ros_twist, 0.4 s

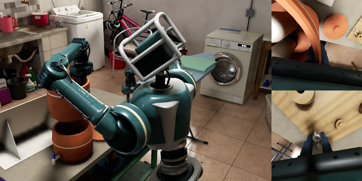R 493 -472 24, 0 -1 -100, 58 82 0, 23. L 427 22 322, -1 1 -100, -1 -100 -1, 9. Base. Camera -447 901 865, 50 -76 -41, -84 -55 0

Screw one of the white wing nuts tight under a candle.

right_twist: {linear: {x: 0.001, y: 0.001, z: 0.019}, angular: {x: 0.00, y: 0.00, z: 0.00}}
right_gripper: {position: 0.012}
left_twist: {linear: {x: 0.000, y: 0.001, z: 0.007}, angular: {x: -0.07, y: 0.01, z: 0.00}}
left_gripper: {position: 0.000}
cmd_vel: {linear: {x: 0.000, y: 0.000}, angular: {z: 0.000}}
